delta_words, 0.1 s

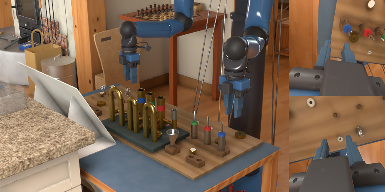R -82 713 1996, 1 100 0, -55 1 84, 40. L 278 654 1474, 0 100 0, -66 0 75, 28. Base. Camera 829, -1 37 93, 100 3 0

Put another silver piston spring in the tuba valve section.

R left 14 down 22 away 49 ccw 1 L right 0 B500500500
